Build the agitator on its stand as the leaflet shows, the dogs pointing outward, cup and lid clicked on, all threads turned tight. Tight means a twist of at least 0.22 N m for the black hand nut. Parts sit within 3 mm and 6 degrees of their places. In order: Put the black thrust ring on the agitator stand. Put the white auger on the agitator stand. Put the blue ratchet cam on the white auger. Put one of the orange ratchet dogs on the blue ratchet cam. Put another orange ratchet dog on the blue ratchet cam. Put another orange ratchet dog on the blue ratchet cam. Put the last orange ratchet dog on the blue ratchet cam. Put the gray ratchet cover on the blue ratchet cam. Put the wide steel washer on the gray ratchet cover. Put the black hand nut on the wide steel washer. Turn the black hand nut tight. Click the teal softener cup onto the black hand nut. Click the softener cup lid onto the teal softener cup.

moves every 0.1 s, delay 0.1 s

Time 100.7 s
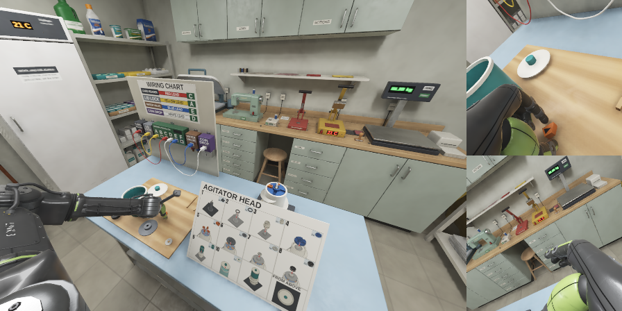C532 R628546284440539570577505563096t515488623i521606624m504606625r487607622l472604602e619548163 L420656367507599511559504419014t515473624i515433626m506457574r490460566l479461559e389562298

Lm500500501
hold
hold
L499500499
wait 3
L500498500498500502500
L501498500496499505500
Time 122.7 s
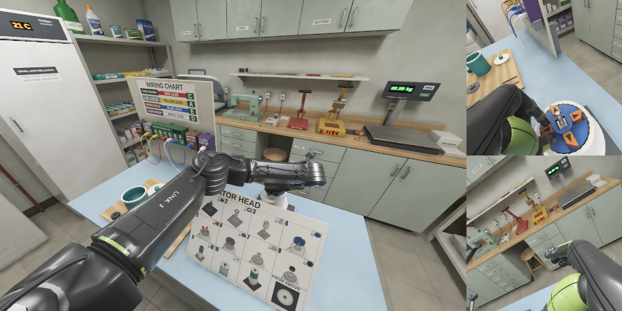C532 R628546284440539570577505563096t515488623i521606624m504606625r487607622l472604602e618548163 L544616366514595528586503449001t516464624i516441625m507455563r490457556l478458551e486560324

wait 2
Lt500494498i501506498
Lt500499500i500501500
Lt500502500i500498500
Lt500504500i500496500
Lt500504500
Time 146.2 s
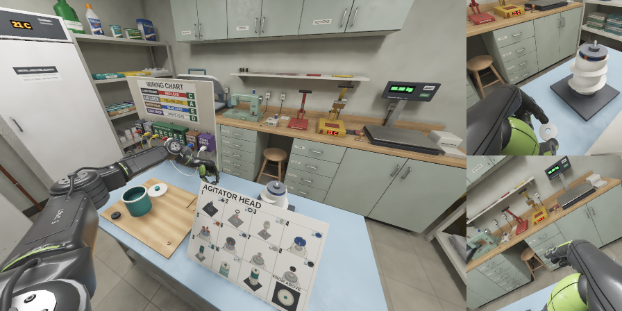C532 R628546284440539570577505563096t515488623i521606624m504606625r487607622l472604602e619548163 L482615379536584460427499431013t516473624i515435625m507456566r490458559l479459553e409569316

L557478504501491500500m500500499r500500499l500500499e523490515
L558480500501491500500t500495499i501505499e524486515
L559483495501491500500t500494499i501506499
L559486491501491499500t500493498i501507498
L559487487501491499500t500494499r500499499
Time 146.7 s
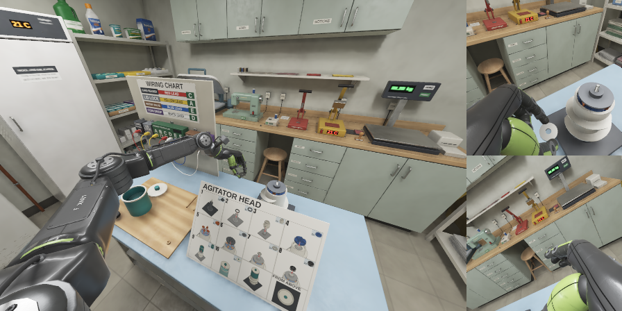C532 R628545284440539570577505563096t515488623i521606624m504606625r487607622l472604602e619548163 L517604380542585469440500420013t515473624i515435626m507456565r490458558l478459552e425563326

L558491484501491499500t501493499
L555494483501492499500t501494499i501506499
L549498485501493499500t500494499i500504499e533488508
L537503488501494500500t500496499i500503499m500500501r500501501l501500501
L521509493m500500502r500501502
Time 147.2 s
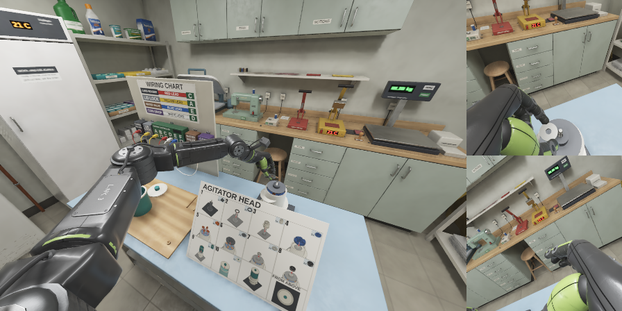C532 R628546284440539570577505563096t515488623i521606624m504606625r487607622l472604602e618548163 L545603372546585476451502413013t515473624i515435625m507456565r490458557l478459552e441558331

L507510497500498500500r500501502l501501502
L500505499500499499500m500500502r500500502
hold
hold
hold
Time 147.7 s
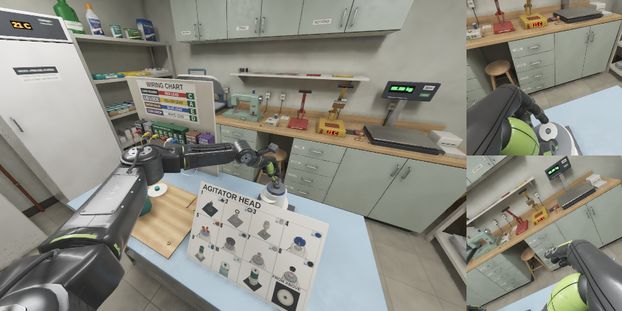C532 R628546283440539570577505563096t515488623i521606624m504606625r487607622l472604602e618548162 L547606372547585477452502412013t515473624i515435625m507456567r490458560l479460554e443559331

hold
L498499500
L497499500
hold
hold
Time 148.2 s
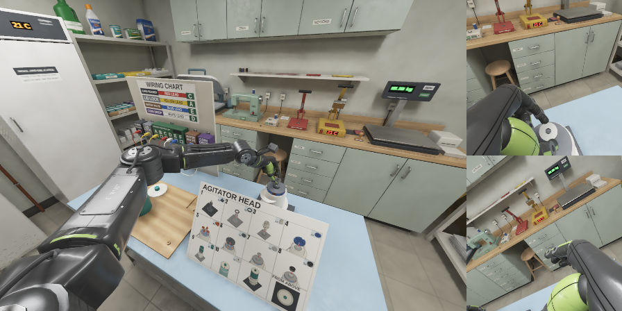C532 R628546283440539570577505563096t515488623i521606624m504606625r487607622l472604602e618548163 L547606372547585477453503412013t515473624i515435625m507456567r490458560l479460554e442559331

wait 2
L498501499
L498504499499500500500
L498505499
L499504500499500500500
L499504500
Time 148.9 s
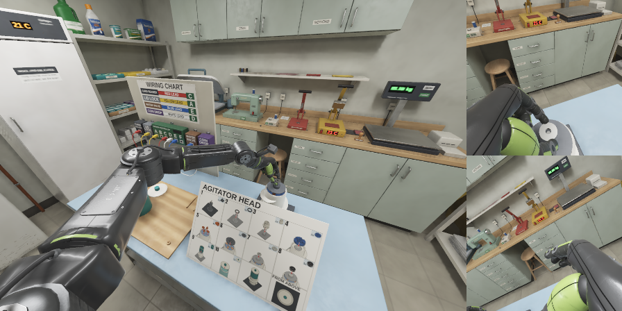C532 R628546283440539570577505563096t515488623i521606624m504606625r487607622l472604602e618548163 L547608372547585476452502412013t515473624i515435625m507456567r490458560l479460554e442560331

L499504499
L499504499
L498504499
L498503500
L498503500
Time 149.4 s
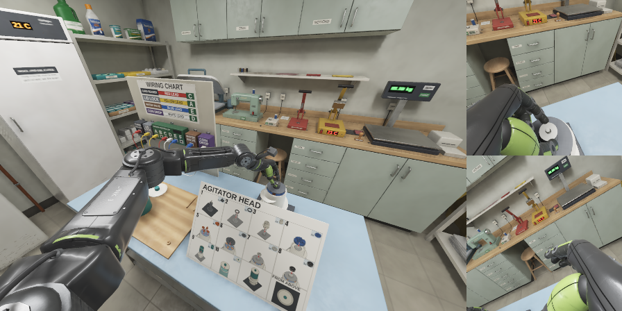C532 R628546283440539570577505563096t515488623i521606624m504606625r487607622l472604602e618548163 L547611372547585476452501412013t515473624i515435625m507456567r490458560l479460554e443561331

L499503499
hold
hold
Lt499497499
hold
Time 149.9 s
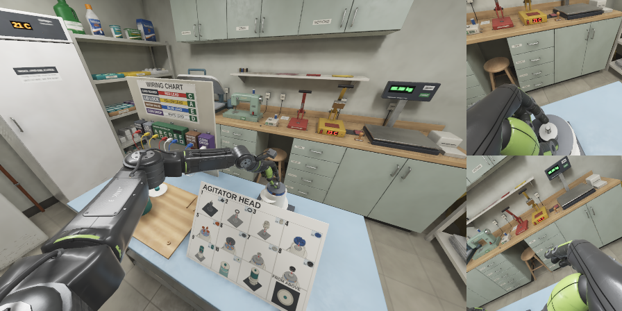C532 R628546283440539570577505563096t515488623i521606624m504606625r487607622l472604602e618548163 L547612372547585476452501412013t515473624i515435625m507456567r490458560l479460554e443562331

Lt499498500i500503500
Lt500499500i500501500
Lt500501500i500498500
Lt500504500i500496500
Lt500506500i500494500m500500501r500500501l500500501
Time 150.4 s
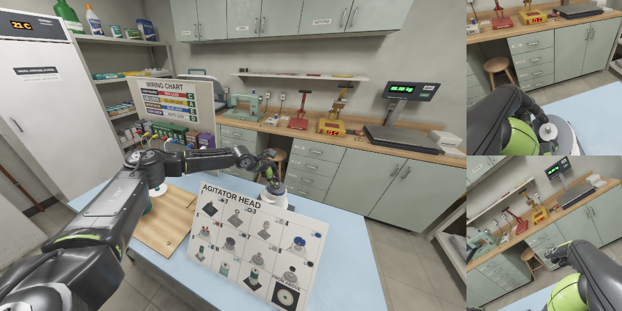C532 R628546284440539570577505563096t515488623i521606624m504606625r487607622l472604602e618548163 L547612372547585476452501412015t515475624i515433625m507456567r490458560l479460554e443562331

Li500495500m500501503r500500502l500500502
Lt500502500m500502504l500500503
Lm499500505r500500502l500500502
Lr500500502l500500502
Lr500500502
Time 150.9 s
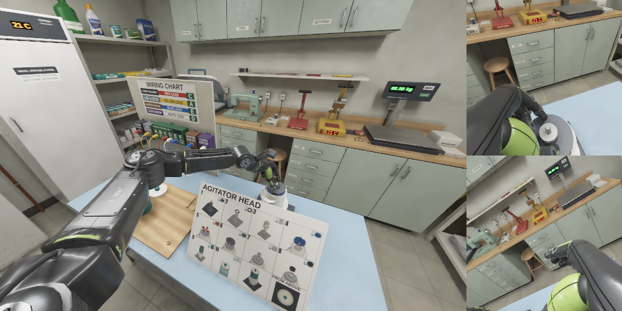C532 R628546284440539570577505563096t515488623i521606624m504606625r487607622l472604602e618548163 L547612372547585476452501412022t515479624i515427625m506457573r490458563l478460558e443562331

Lm500500501
Lr500501501l500501501
Lr500501501
L498495500
L496487500r500501501l501500501
L488479501500499501500
L471478504501496502500
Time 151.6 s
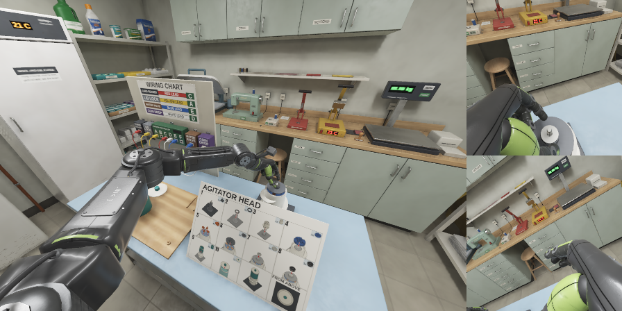C532 R628546283440539570577505563096t515488623i521606624m504606625r487607622l472604602e618548162 L546609372547585476453501412022t515479624i515427625m506457574r490460565l479461560e442561331

L455480508501493503500t500505500i500495500e468484493
L444485510501492504500
L439488511501492505500
L438491512501492505500i500498500
L437491512502492505500e462494482
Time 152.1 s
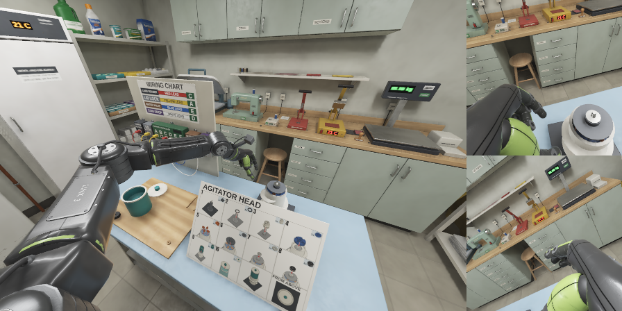C532 R628545283440539570577505563096t515488623i521606624m504606625r487607622l472604602e619548163 L520600377544588484465500406029t515484624i515422625m506457574r490460566l479461560e425555326

L437493510502492505500e463495480
L437494508501492505500e466497479
L437496506501491505500e467499477
L437498505501491506500
L437499504500491506500
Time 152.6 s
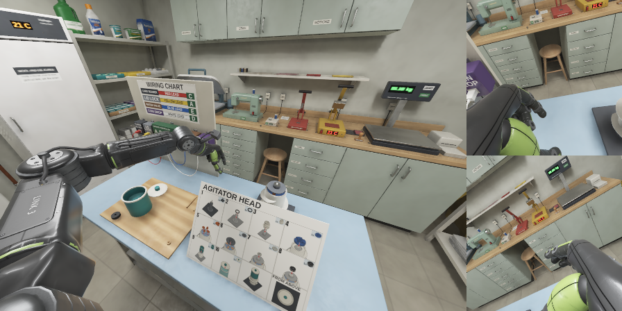C532 R628546284440539570577505563096t515488623i521606624m504606625r487607622l472604602e619548163 L483598383536593494482500402030t515484624i515422626m506457574r490460566l479461560e402554312

L437502503500491506500
L437504501500491506500
L437506499500490506500
L438507497500490506500
L438509495500490506500
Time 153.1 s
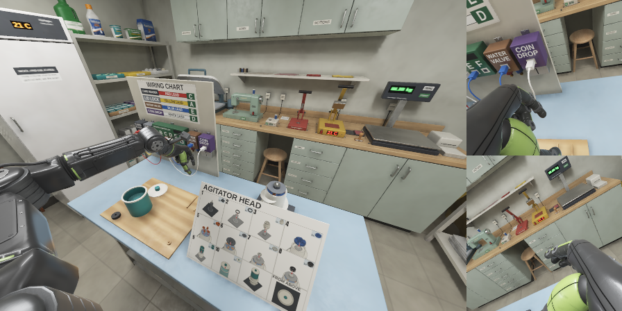C532 R628546284440539570577505563096t515488623i521606624m504606625r487607622l472604602e619548163 L453601384528596499498499400030t515484624i515422626m506457574r490460566l479461560e392556301

L438511493500490506500
L439513492500491506500
L439514490500491506500
L440515489499491505500e488506474
L441516488499491505500e491506476
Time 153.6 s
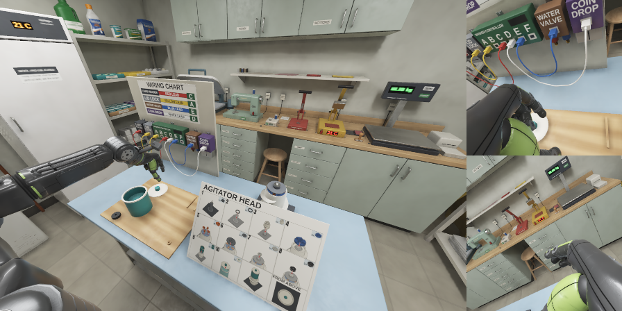C532 R628546284440539570577505563096t515488623i521606624m504606625r487607622l472604602e619548163 L419608380517598503515500401030t515484624i515422626m506457574r490460566l479461560e382558287

L442518487499491505500e492505477
L442518485499492505500e493503478
L443520484498492505500e494503479
L443521483498491505500e495503482
L444522483499491505500
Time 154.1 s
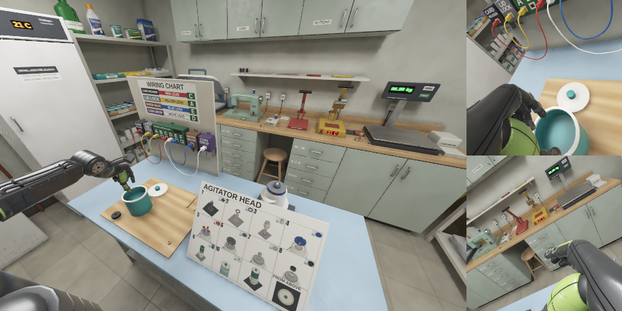C532 R628545284440539570577505563096t515488623i521606624m504606625r487607622l472604602e619548163 L388618373509600502531499405030t515484624i515422626m506457574r490460566l479461560e378560275

L446523483499492505500
L452524485498492505500
L464526489499494504500
L477527493500496503500
L486528496
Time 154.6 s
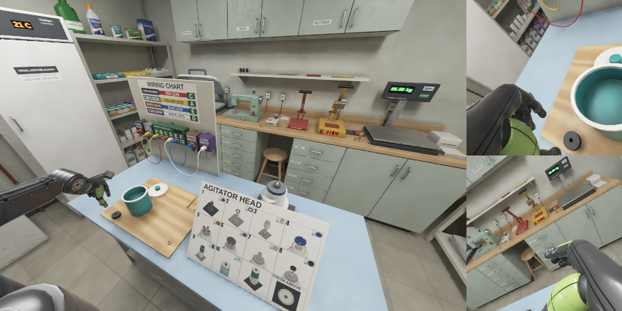C532 R628545284440539570577505563096t515488623i521606624m504606625r487607622l472604602e620548163 L362633365501600500544500410030t515484624i515422626m506457574r490460566l479461560e377560271

L492527498
L496523499
L499516500
L501507500
hold
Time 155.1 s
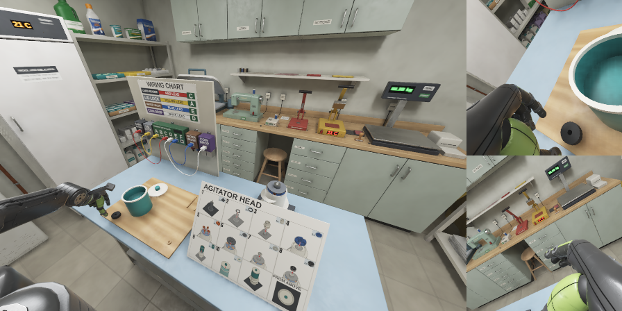C532 R628545284440539570577505563096t515488623i521606624m504606625r487607622l472604602e619548163 L360644364500600500544500410030t515484624i515422626m506457574r490460566l479461560e378560275

L501499499
hold
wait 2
L502500500
hold
L502499500
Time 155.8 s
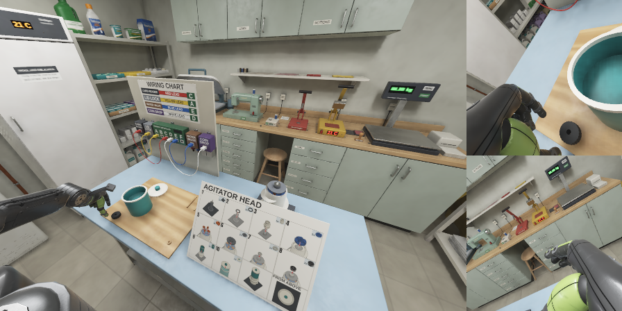C532 R628545284440539570577505563096t515488623i521606624m504606625r487607622l472604602e619548163 L360644364500600501544500410030t515484624i515422626m506457574r490460566l479461560e378560275

hold
hold
L504507502
L507516503499499500500
L508520504
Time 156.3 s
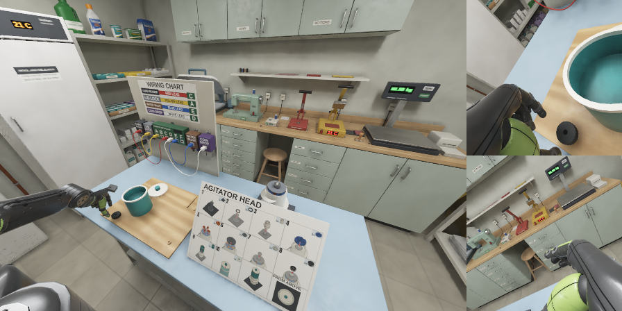C532 R628545284440539570577505563096t515488623i521606624m504606625r487607622l472604602e619548163 L361646365500600500544500410030t515484624i515422626m506457574r490460566l479461560e378560277

L507519504500500500500
L505516502
L502512500
L500507499
hold
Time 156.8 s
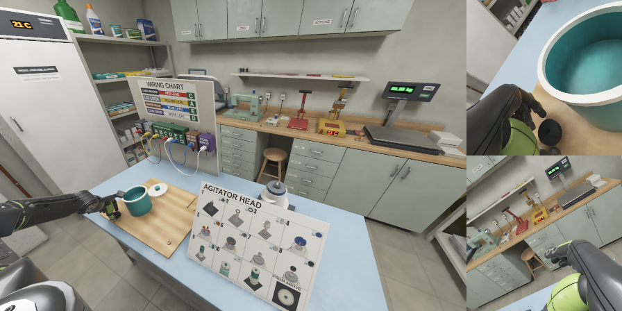C532 R628545284440539570577505563096t515488623i521606624m504606625r487607622l472604602e619548163 L363655366500600500544500410030t515484624i515422626m506457574r490460566l479461560e381561284

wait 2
Lt500495500i500505500
hold
Lt500495500i500505500
Lt500496500i500505500
Lt500496500i500505500
